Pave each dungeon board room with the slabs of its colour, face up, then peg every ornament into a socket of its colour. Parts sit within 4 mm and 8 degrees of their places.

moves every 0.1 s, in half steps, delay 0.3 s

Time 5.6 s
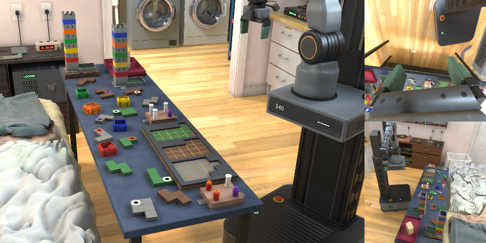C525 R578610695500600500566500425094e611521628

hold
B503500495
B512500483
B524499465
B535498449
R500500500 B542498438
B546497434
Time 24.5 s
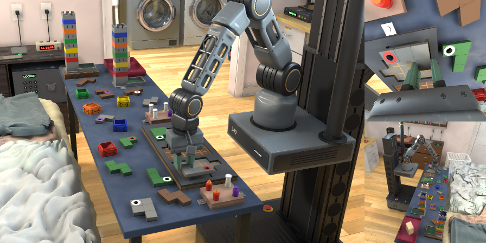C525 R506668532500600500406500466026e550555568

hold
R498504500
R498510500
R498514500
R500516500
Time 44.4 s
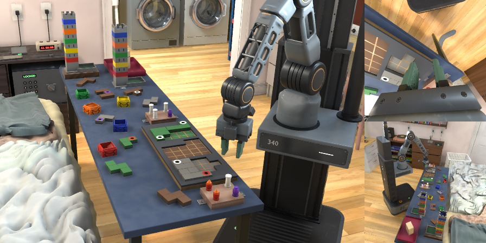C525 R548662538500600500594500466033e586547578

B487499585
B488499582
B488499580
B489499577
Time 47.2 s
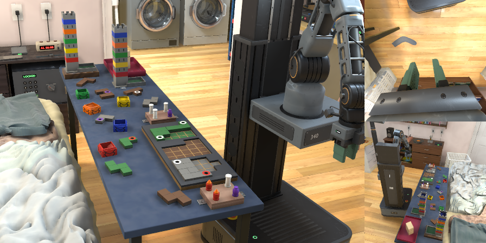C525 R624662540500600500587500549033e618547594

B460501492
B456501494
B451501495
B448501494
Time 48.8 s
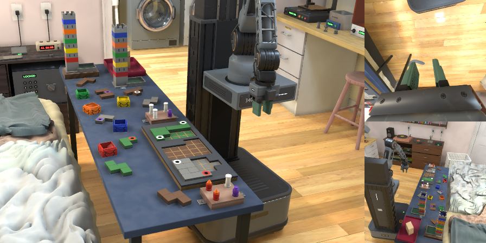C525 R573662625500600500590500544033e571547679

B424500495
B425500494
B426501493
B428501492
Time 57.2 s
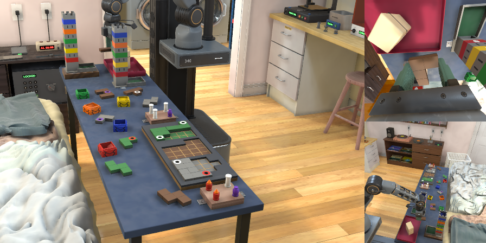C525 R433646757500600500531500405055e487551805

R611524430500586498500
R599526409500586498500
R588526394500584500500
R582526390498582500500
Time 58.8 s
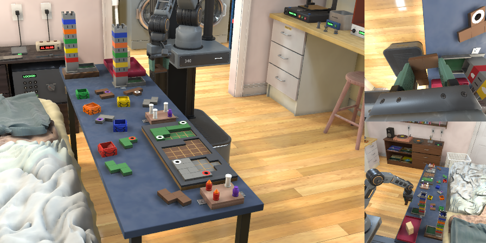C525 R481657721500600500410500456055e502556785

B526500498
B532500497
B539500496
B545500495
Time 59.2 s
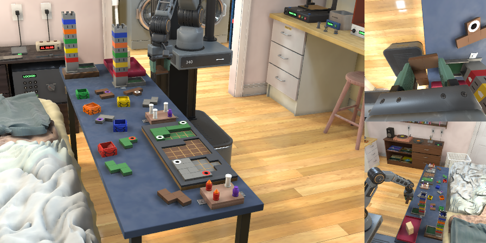C525 R483657714500600500410500457055e504556778

B550500495
B555500495
B559500494
B563500494
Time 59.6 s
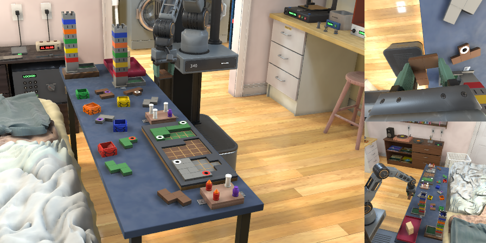C525 R488657697500600500409500458055e510556761

B566499493
B569499493
B572499494
B573500496
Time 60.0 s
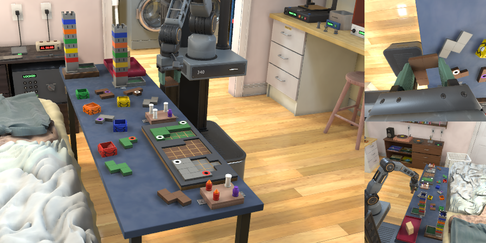C525 R495657673500600500409500459055e518556736

B574500495
B574500493
B574499492
B573499493
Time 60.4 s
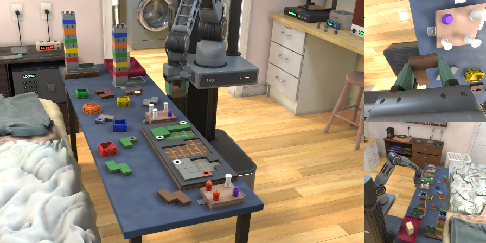C525 R502657644500600500408500461055e527556707

B572500494
B569500496
B566500494
B562499493
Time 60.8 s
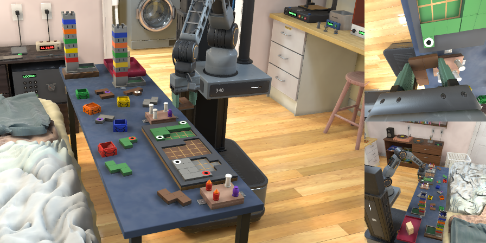C525 R509657615500600500407500463055e535556677

B558500494
B554500496
B550500497
B544500495
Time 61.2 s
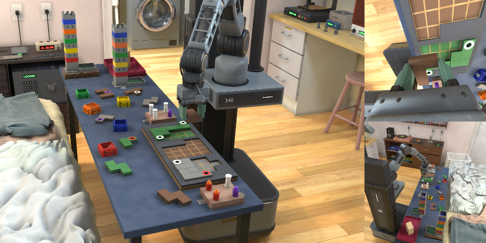C525 R515657590500600500407500465055e541556651

B538500496
B531500497
B525500497
B519500498
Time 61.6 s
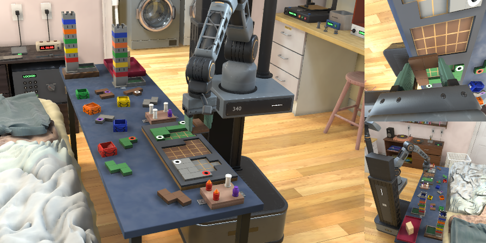C525 R519657571500600500406500465055e546556633

B512500499
hold
hold
hold
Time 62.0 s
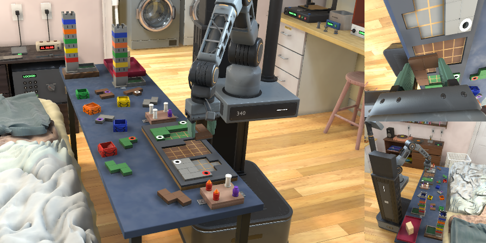C525 R520657563500600500406500466055e548556625

hold
hold
R500502500
R500518502
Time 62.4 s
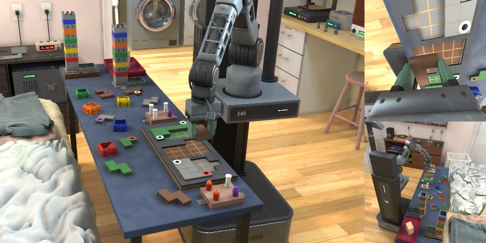C525 R520657563500600500406500466055e548556625

R500536502
R500546502
R502544502
R500532502498500500500
R500520500
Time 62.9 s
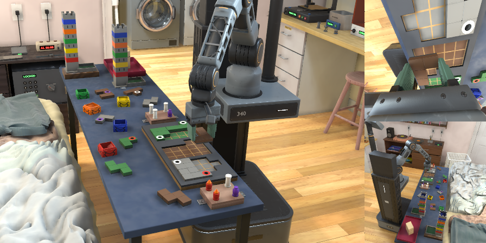C525 R520662564500600500406500466055e547559622

R498510500
hold
hold
hold
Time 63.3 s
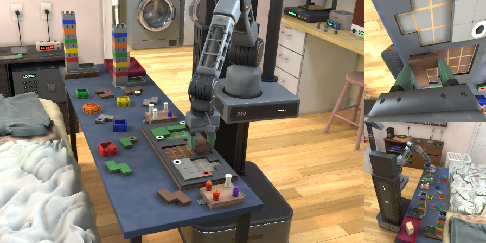C525 R520668564500600500406500466055e546561620

hold
R502502504
R502506506500502500500
R502510504
R502512500
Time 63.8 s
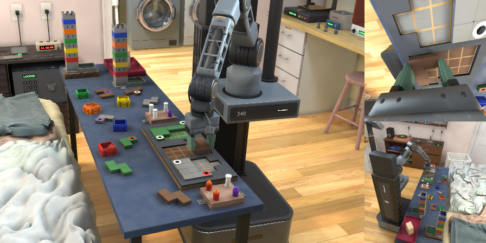C525 R520669564500600500406500466055e546561620

R500512500
R500508500
hold
hold
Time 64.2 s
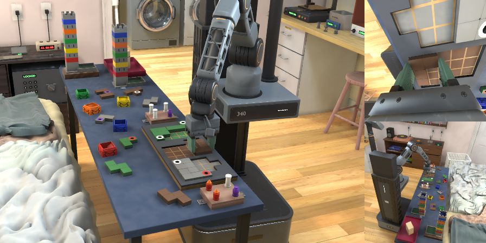C525 R521671564500600500406500467055e545562619

hold
R500500500500500500510
R500500500500500500507
hold
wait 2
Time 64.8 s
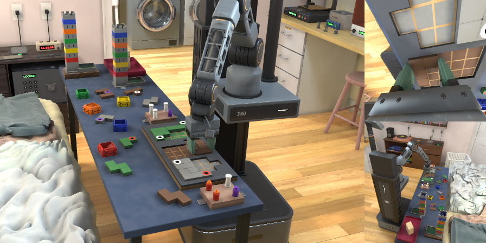C525 R521672564500600500406500467055e545562619

hold
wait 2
R500486500
R498470500500498500500
R490462506500492500500
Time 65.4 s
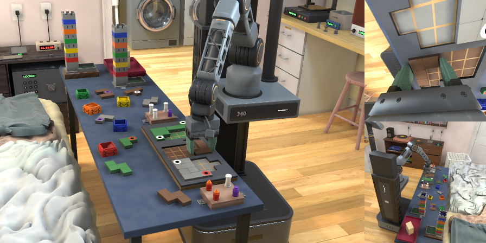C525 R521672564500600500406500467062e545562619

R476464515500482500482
R453478528500464500500
R433492540500446500500
R410500553500428500500
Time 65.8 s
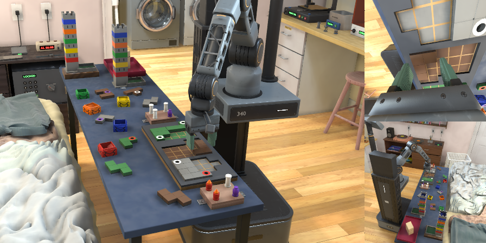C525 R519666565500600500407500463062e546558623

R394500564500416500500
R388500568500410500500
R386500568500408502500
R386500568502406502500
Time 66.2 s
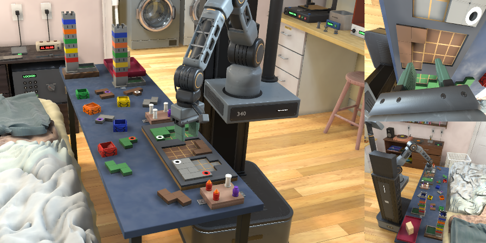C525 R503664575500600499432500427044e538558628

R386500568502406502500
R386500568500408500500
R386500570500408500500
R384500570500406502500
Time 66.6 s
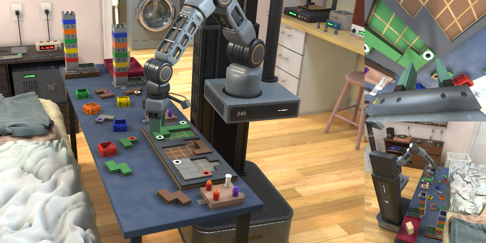C525 R479664590500600500493500400044e527561634

R384500568500406502500
R388504566502410502500
R394510564502414502500
R412514553500426502500
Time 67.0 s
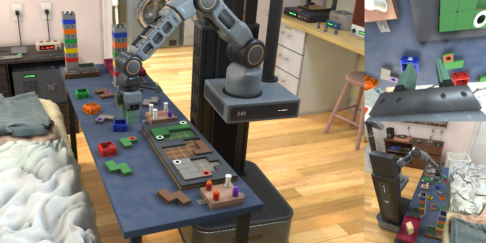C525 R455664605500600499557499418044e514568640

R431518540500444500500
R457520523500464500500
R476520513500480502500
R490514504
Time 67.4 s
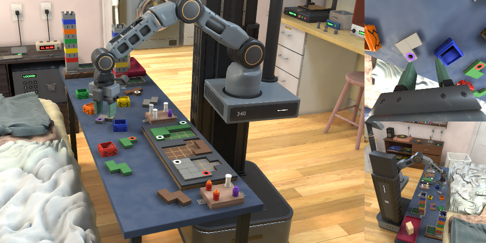C525 R434666617500600500593500463044e504579644

R498510502
R500506500
hold
hold
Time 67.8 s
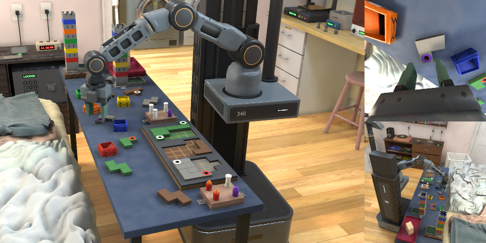C525 R429669620499600500597500475044e501582645

hold
hold
R506506498500496500500
R510510498500492500500
R508512498500492500500
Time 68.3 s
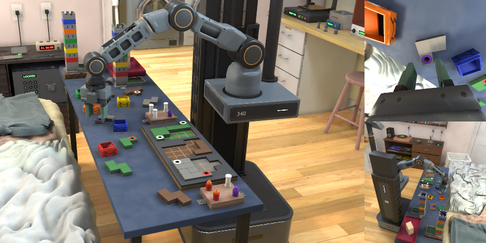C525 R429670620499600500597501475044e501582645

R502510498
R500512500
R500512500500500500472
R500510500
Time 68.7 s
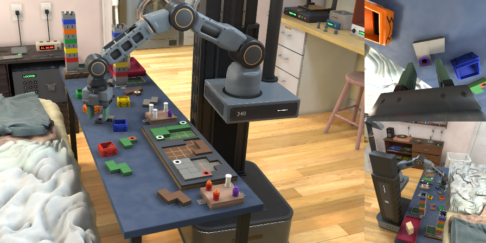C525 R431672620499600500598500480044e501582644

R500508500
hold
hold
hold
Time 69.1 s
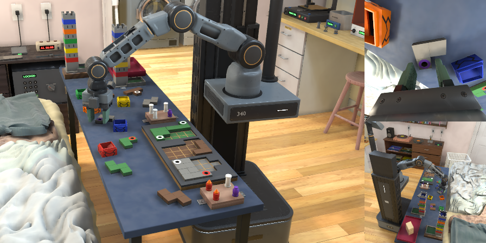C525 R431674620499600500598500480044e501584644

hold
hold
hold
hold
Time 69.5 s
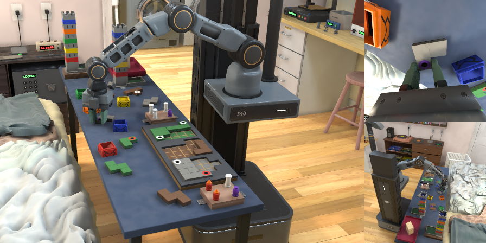C525 R431674620499600500598500479027e501584644

hold
R502486498
R504468496
R516446487500492500500
R529438475502480500500
R551452456502468500500
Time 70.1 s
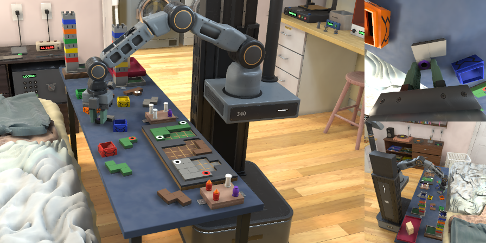C525 R431672619499600500598500479026e502582644

R570476442500456498500
R588492429500446498500
R599496421500440500500
R603498414500438500500
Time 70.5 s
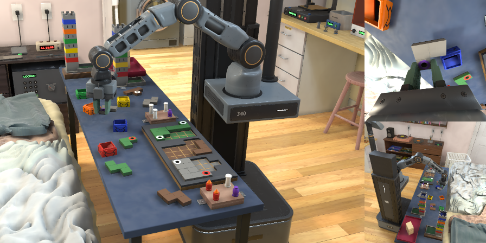C525 R439662613499600500600501497026e509572641

R603500414500436498500
R603500416500436498500
R603500417500436500500
R603500414500436500500
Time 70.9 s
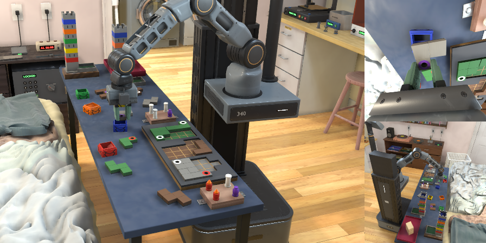C525 R460661595499600500591501540026e520566634

R603500414500436498500
R603500415500438498500
R603500414498438498500
R603502414498436498500
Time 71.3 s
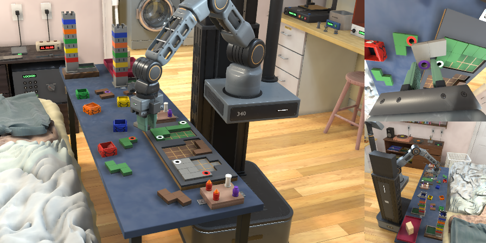C525 R482662577499600500562500578026e531563626

R601504415500436500500
R601510415500438500500
R599516419500440498500
R588520429500446498500
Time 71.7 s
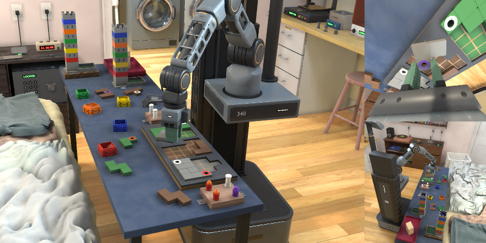C525 R504662559500600500520500598026e540565618

R572518440498456500500
R549514458498470500500
R529508475500482500500
R512504490500492498500
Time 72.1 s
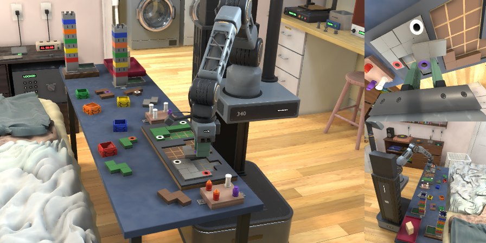C525 R524665542500600501478499597026e548571609

hold
R498500500
hold
hold
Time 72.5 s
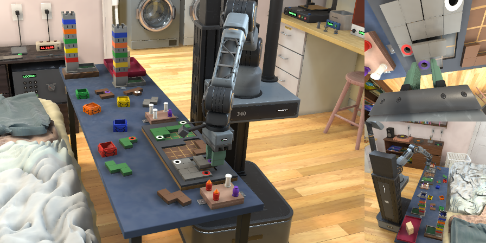C525 R530667537500600500466500594026e550573607

R498504500
R498508500500500502500
R500512500
R502514500
R500514500
